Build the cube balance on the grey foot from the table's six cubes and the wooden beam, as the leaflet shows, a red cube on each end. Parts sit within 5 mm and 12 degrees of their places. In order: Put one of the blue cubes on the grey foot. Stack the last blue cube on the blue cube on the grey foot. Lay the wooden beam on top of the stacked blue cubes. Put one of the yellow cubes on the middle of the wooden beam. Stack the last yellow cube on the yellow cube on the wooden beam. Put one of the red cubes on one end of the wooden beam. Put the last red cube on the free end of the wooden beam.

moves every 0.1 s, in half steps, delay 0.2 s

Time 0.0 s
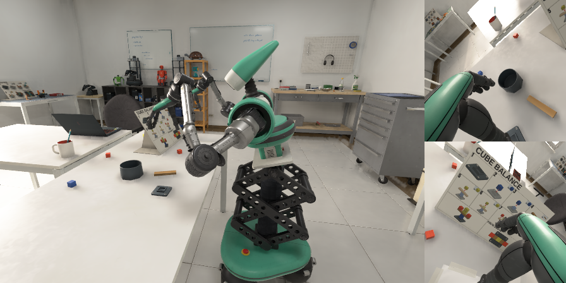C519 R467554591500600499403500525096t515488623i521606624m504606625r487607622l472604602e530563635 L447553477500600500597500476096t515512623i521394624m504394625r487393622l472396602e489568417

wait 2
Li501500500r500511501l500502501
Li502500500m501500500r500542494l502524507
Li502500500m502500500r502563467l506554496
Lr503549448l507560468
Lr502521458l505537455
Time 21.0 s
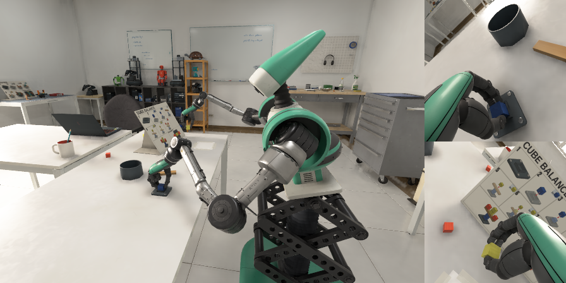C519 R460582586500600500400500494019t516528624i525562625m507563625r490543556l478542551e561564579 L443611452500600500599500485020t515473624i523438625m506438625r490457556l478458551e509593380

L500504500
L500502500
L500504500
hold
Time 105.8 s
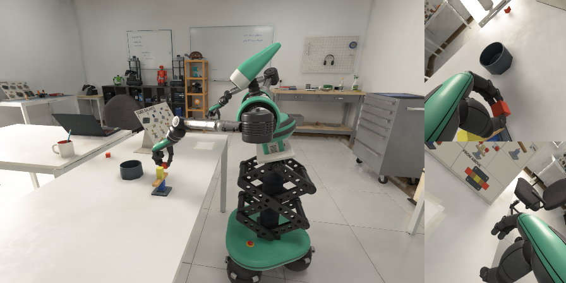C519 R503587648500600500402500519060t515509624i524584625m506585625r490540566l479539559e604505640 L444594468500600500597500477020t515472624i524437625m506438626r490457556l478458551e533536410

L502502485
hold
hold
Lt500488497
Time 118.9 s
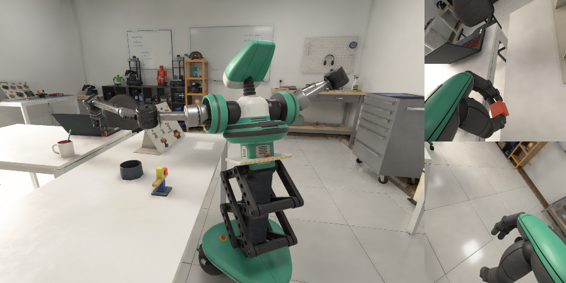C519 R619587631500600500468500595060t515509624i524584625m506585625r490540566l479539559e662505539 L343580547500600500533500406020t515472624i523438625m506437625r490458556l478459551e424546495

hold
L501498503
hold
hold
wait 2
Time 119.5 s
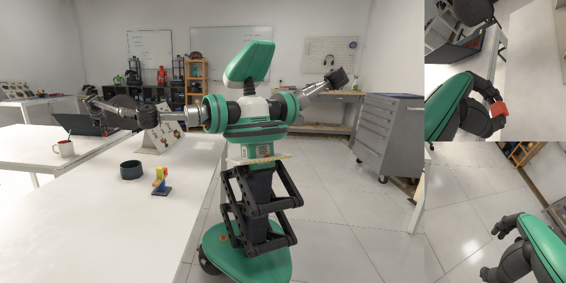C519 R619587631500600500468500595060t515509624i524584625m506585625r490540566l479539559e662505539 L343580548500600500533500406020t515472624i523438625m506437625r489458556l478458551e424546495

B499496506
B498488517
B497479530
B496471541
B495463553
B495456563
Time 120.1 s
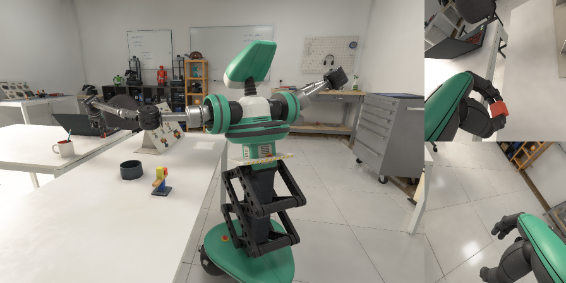C519 R617587635500600500464500593060t515509624i524584625m506585625r490540566l479539559e664505544 L345581539500600500537500407020t515472624i523438625m506437625r489458556l478458551e429546490

B495451571
L502498501 B495447577
B494444581
B494443582
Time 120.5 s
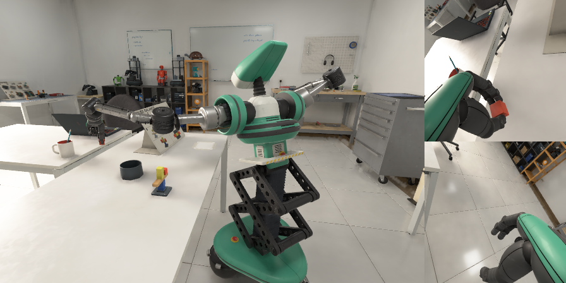C519 R611587647500600500449500586060t515509624i524584625m506585625r490540566l479539559e673505566 L359580507500600500552500415020t515472624i523438625m506437625r489458556l478458551e450546473

B494443582
B495445580
B495448575
B495453568
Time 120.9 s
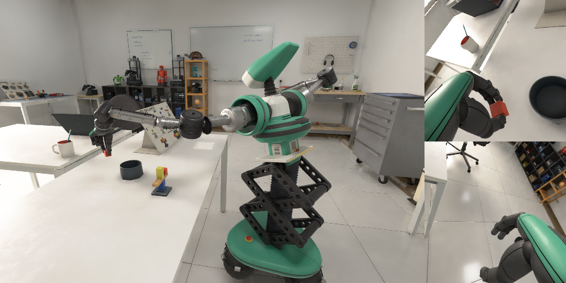C519 R600587662500600500430500572060t515509624i524584625m506585625r490540566l479539559e678505597 L386580468500600500570501429020t515472624i523438625m506437625r489458556l478458551e482546456

B495459560
B495466550
B496474538
B497482525
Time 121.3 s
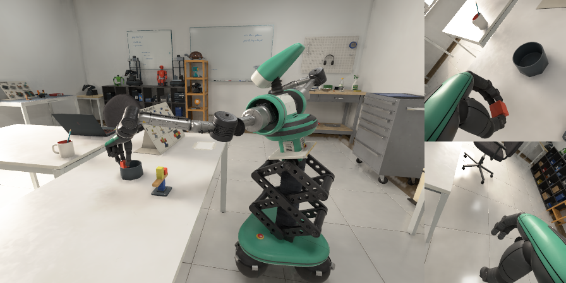C519 R587587673500600500418500557060t515509624i524584625m506585625r490540566l479539559e676505624 L415580440499600500583501444020t515472624i523438625m506437625r489458556l478458551e512546447

B499491513
hold
hold
hold
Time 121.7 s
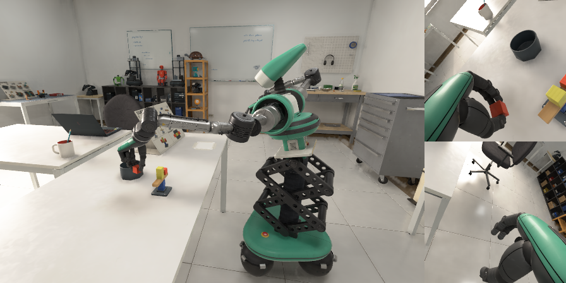C519 R581587676500600500413500550060t515509624i524584625m506585625r490540566l479539559e674505635 L429580431499600500587501451020t515472624i523438625m506437625r489458556l478458551e525546445

hold
hold
hold
hold
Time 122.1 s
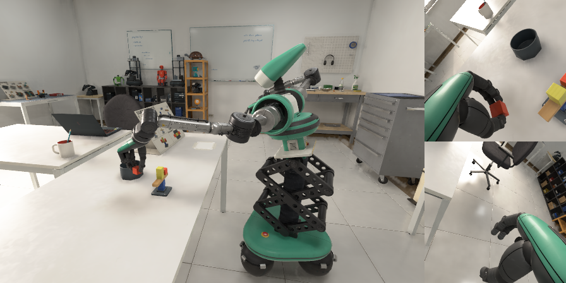C519 R581587676500600500413500550060t515509624i524584625m506585625r490540566l479539559e674505635 L429580430500600500587500451020t515472624i523438625m506437625r489458556l478458551e525546445

hold
hold
L509510508500490500500
L522524517500480500500
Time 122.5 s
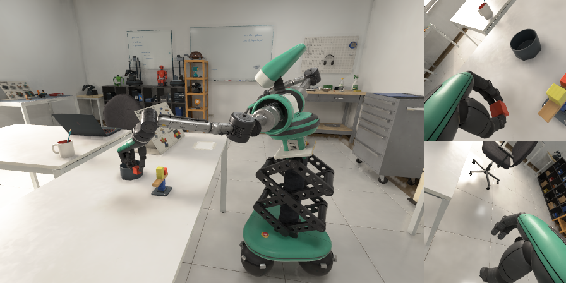C519 R581587676500600500413500550060t515509624i524584625m506585625r490540566l479539559e674505635 L429580431500600500587500451020t515472624i523438625m506437625r489458556l478458551e525546445

L536538525500472500500
L542544531501468498500
L545548534501466498500
L543546533501468498500
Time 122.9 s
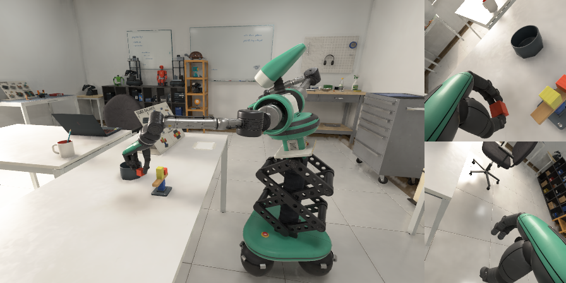C519 R581587676500600500413500550060t515509624i524584625m506585625r490540566l479539559e674505635 L432584433499600499592500461020t515472624i523438625m506437625r489458556l478458551e535538439

L537538528502474501500
L528528520502478501500
L515514511
hold
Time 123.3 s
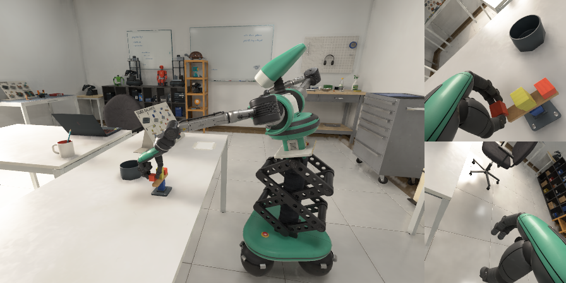C519 R581587676500600500413500550060t515509624i524584625m506585625r490540566l479539559e674505635 L440593440500600500598500482020t515472624i523438625m506437625r489458556l478458551e545528436

L500500500
hold
hold
L498502499500502500500
L497504498500504500500
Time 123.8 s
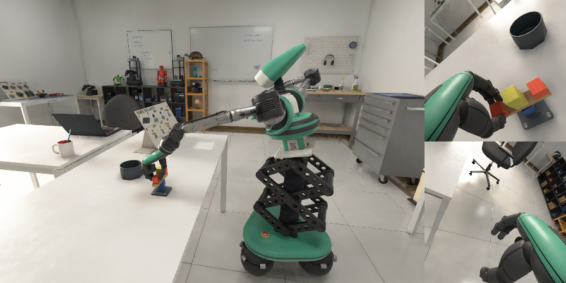C519 R581587676500600500413500550060t515509624i524584625m506585625r490540566l479539559e674505635 L442595441500600500599500487020t515472624i523438625m506437625r489458556l478458551e547525436

L497506498
L498504499
hold
L500500500
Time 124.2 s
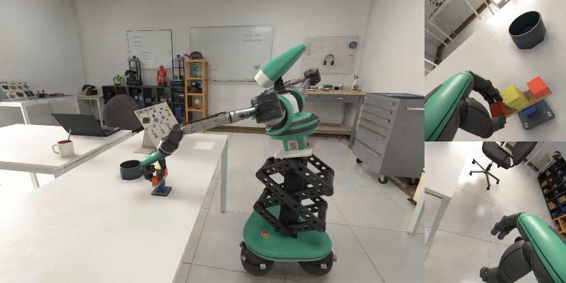C519 R581587676500600500413500550060t515509624i524584625m506585625r490540566l479539559e674505635 L441596441500600500599500485020t515472624i523438625m506437625r489458556l478458551e546526436

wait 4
L501500498
hold
hold
hold
Lt501495499i500503499m500502499
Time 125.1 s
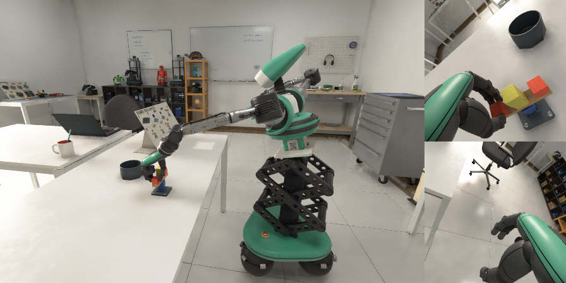C519 R581587676500600500413500550060t515509624i524584625m506585625r490540566l479539559e674505635 L441596441500600500599500485020t515472624i523438625m506437625r489458556l478458551e546527436

Lt499500500i500501500m500501500
Lt500501500i500499500m500499500
Lt500501500i500498500m500498500
Lt500502500i500497500m500497500
Lt500503500i500497500m500497500
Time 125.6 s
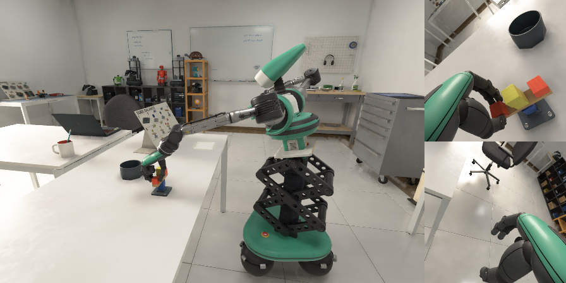C519 R581587676500600500413500550060t515509624i524584625m506585625r490540566l479539559e674505635 L441596441500600500599500485023t515474624i524437625m507436625r489458556l478458551e546527436

L502498501t500508500i500490500m500491500r500500503l501502502
Lt500513500i500485500m500486500r500501503l500501502
Lt500514500i500484500m500485500r500502507l500501504
Lt500509500r500500504l500501503
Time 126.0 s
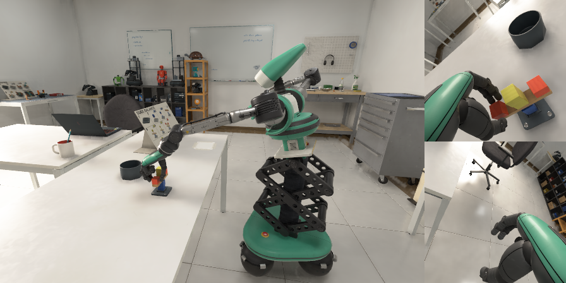C519 R581587676500600500413500550060t515509624i524584625m506585625r490540566l479539559e674505635 L442596441500600500599500485036t515480624i524429625m507429625r490458557l478459552e546526436

Lr500500504l501502505
Ll501501504
Lr500500502l501501503
Lr500500502
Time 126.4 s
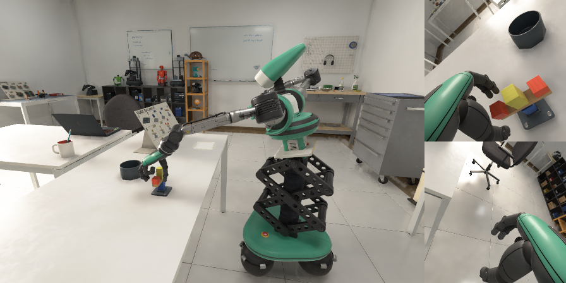C519 R581587676500600500413500550060t515509624i524584625m506585625r490540566l479539559e674505635 L442596441500600500599500485060t515491624i524416625m507416625r490459563l478461557e546526436

L500494500
L500482500r500501501l500500501
L499462497
L500440496
L503420486
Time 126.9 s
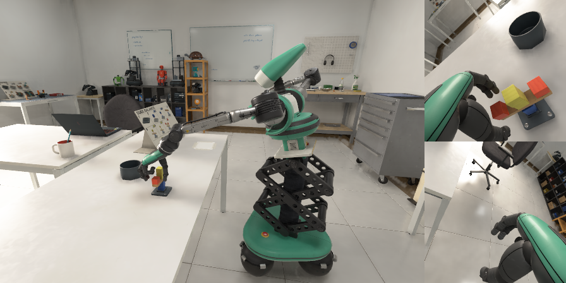C519 R581587676500600500413500550060t515509624i524584625m506585625r490540566l479539559e674505635 L442595441500600500599500485060t515491624i524416625m507416625r490459565l479461559e546526436

L509408475
L515408458
L521416438
L521432434
